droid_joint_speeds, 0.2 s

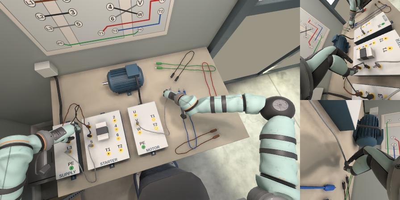R joints 93 56 -103 106 40 -50 55, 585 -145 40, 48 -34 -81, 57 82 0, 1, tips 13 30 103, 13 50 104, 5 38 53. L joints 35 74 -4 108 129 -97 4, 459 319 177, 0 0 -100, -54 84 0, 10, tips 13 -23 104, 13 -55 106, 6 -37 62. Torso joints 231. Base. Camera 331 86 781, 30 -14 -94, -27 -96 6

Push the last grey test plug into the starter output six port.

[0.59, 0.11, -0.14, 0.09, 0.94, 0.13, -0.14, 1.00, 0.000, -0.006, 0.000, 0.001, 0.006, 0.001, 0.000, 0.000, 0.000, 0.01, 0.01, 0.01, 0.00, 0.02, -0.01, 0.01, 0.87, 0.000, 0.000, 0.000, 0.000, 0.000, 0.000, 0.000, 0.000, 0.000, -0.006, 0.000, 0.000, 0.00]
